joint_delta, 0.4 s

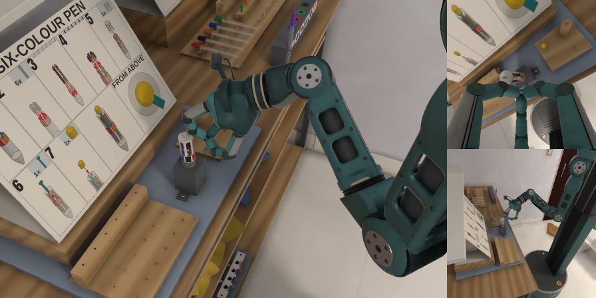R joints 36 -5 124 54 -74 120, 453 -99 151, 50 7 -86, -76 -44 -47, 8, tips 0 -12 136, 10 6 137, -11 6 137. Torso joints 708. Base. Camera 146 419 760, 32 -61 -73, -89 -46 0

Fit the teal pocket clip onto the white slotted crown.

R428617490383312628492t500502498i495497496m505497496 B500500500
